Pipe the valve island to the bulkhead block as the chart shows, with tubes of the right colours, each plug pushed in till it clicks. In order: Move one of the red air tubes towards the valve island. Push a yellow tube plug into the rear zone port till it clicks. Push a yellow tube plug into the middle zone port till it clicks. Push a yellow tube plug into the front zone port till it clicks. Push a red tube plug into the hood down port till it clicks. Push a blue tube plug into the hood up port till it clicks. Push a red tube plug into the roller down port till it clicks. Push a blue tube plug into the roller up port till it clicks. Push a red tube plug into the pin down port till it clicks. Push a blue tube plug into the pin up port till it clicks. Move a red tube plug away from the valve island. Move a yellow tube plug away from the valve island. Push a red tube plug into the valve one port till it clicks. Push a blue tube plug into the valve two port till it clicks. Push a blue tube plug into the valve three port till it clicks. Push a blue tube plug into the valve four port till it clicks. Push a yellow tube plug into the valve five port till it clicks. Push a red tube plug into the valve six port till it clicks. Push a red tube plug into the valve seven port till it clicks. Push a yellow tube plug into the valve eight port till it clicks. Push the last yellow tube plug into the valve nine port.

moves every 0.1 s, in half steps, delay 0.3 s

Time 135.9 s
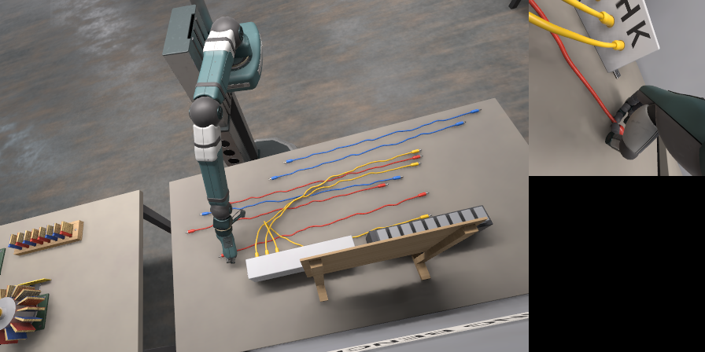C562 R408796307468594490528499404000t518535606i519552607m507543572e421676392

Ri502492496m500500497
Rm500500497
Rt501511494i502490494m500500497
Rt501516491i503485491m500500497
R498506505t502517490i504485490m500501498
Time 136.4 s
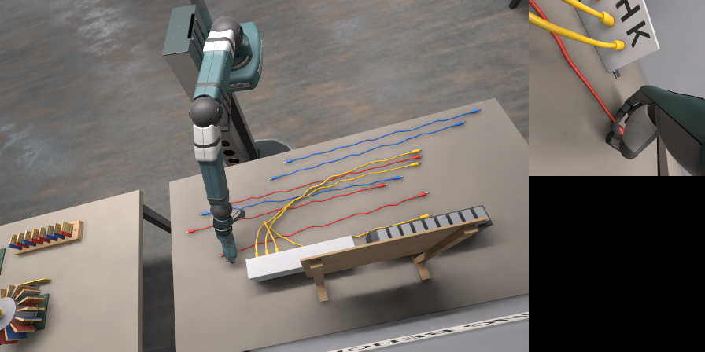C562 R408796307468594490528499404000t518536606i519552607m507544567e421676392

R499500507i503484490m500501498
R500492509503498501500
R503482514504496503500t502517490m500501499
R507472521503492505500t501516491i503485490
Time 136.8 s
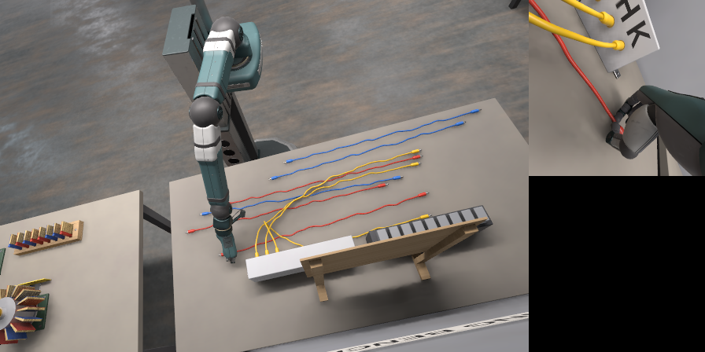C562 R408796307468594490528499404000t518536606i519552607m507544564e421675392

R513466536506486511500t501512494i502489493m500501499
R516462550509480513500t500509496i501492496
R521462564513476516500t501510495i502491495
R526466568514472517500t501512494i501489493
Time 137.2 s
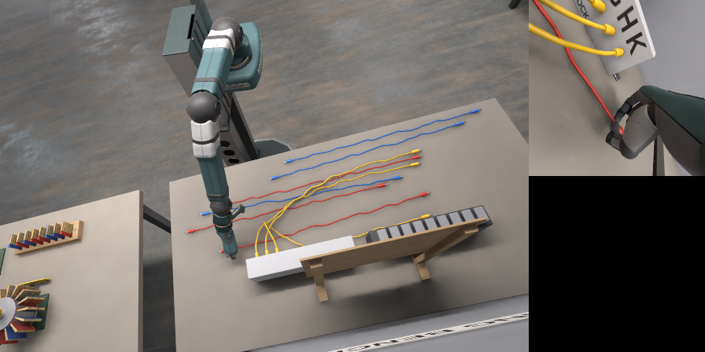C562 R409792311465593490532502405000t518536606i519551608m507545563e421670392

R530472563514470517500t501514492i500487491
R533480555514468517500t501516491i503486490
R533486548513468516500t502517490i504485489
R535490543511468517500t502519489i504483488m500499501
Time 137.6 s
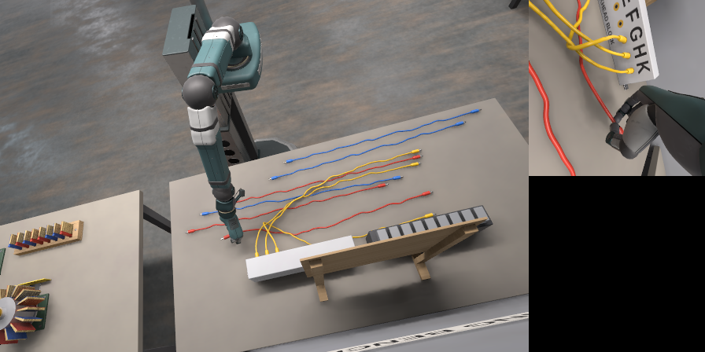C562 R414784325456589490548514414000t518536607i519551608m507546562e424655394

R535492538511466517500
R535494535512466514500t501515492i503487491
R536498533512468514500t501511494i502490494m500501499
R537500530509468513500t501509495i502491495
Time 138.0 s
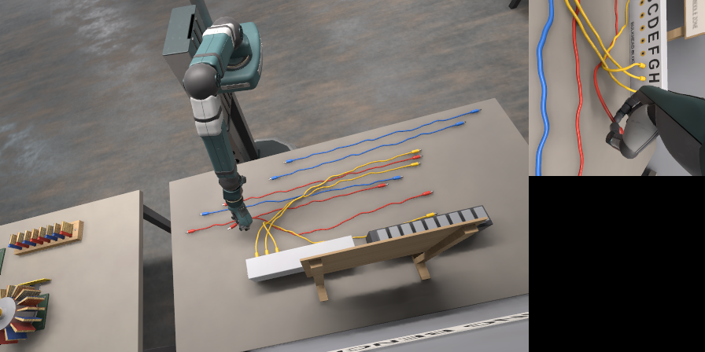C562 R421781334448584486565528429000t518536607i519551608m507545562e428647396

R539500529509466513500
R539502529509466513500
R537502525509466513500m500499501
R538502523509466513500
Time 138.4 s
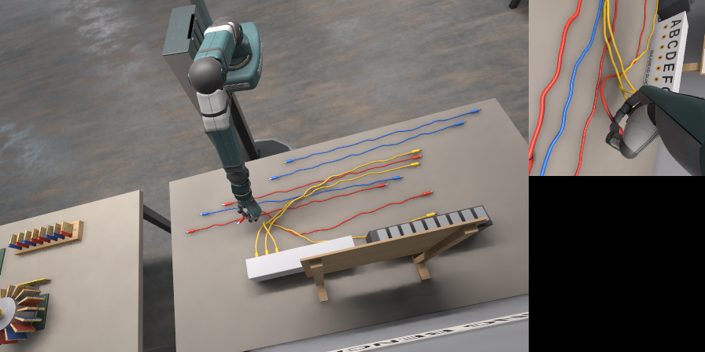C562 R429780341444580479576540450000t518536607i519551608m507546562e433644398

R537500521509466513500i502491494
R536500519508466511500
R535502517508466511500
R535502515510464510500
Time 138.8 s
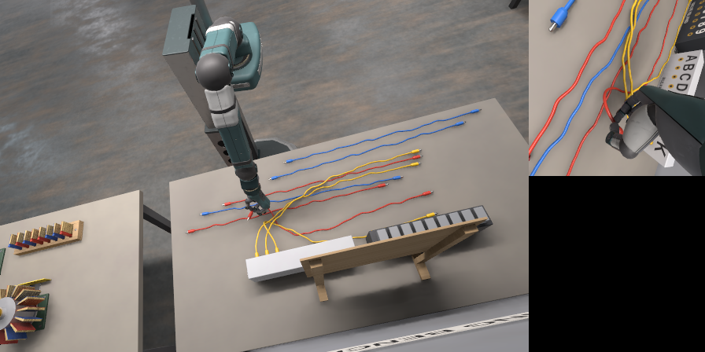C562 R436780346443576469582551474000t518536607i519551608m507545563e439642398

R534502511508464511500
R532502508508464511500
R532502505508466511500
R530502502508468510500
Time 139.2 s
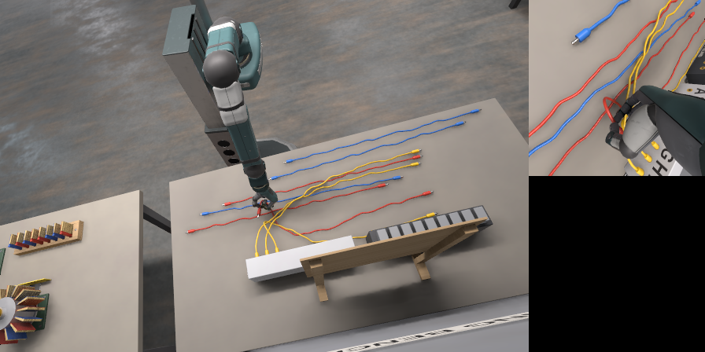C562 R444780349446573459581559499000t518536607i519551608m507545563e444642399

R525500500507470508500
R521500497506476506500
R515500494505482504500
R509500495504488503500
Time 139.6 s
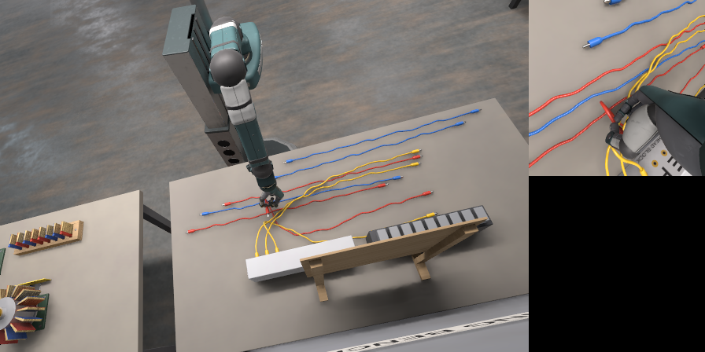C562 R450781349452572450573564522000t518536607i519551608m507545563e449642400

hold
hold
R500500500500500500500
hold
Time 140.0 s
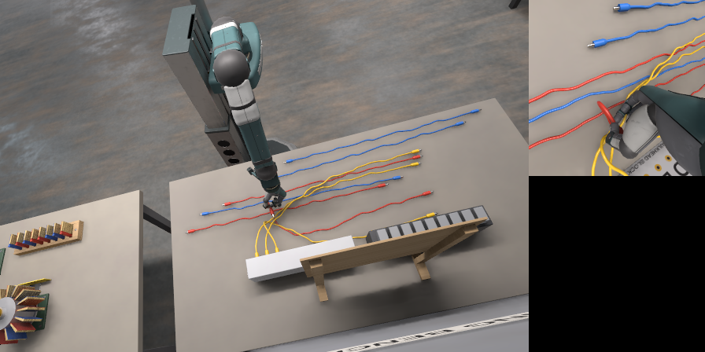C562 R453781348456572447568566533000t518536607i519551608m507545563e451643400

B501500499
B503500497
B505500496
B506500497
B507500497
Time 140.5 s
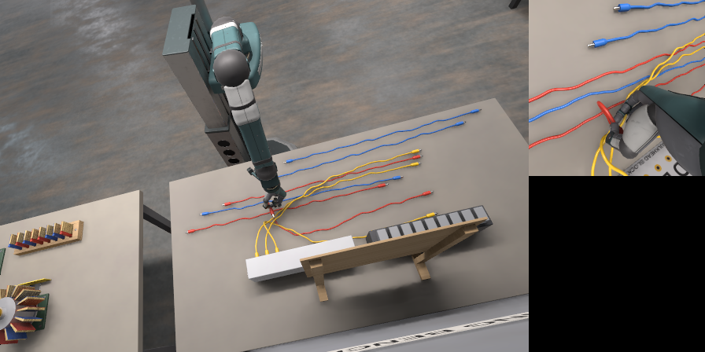C562 R453781348456572447568566532000t518536607i519551608m507545563e451643400

B508500495
B509500494
B510500494
B510500494
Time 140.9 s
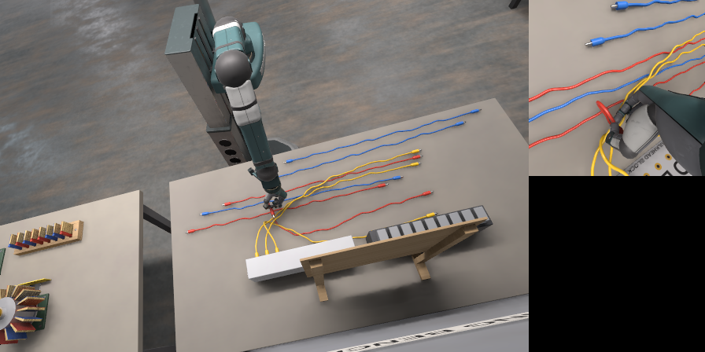C562 R454781348455572448568566531000t518536607i519551608m507545563e452643399

B510500493
R500500500 B511500492
B511500492
B510500493
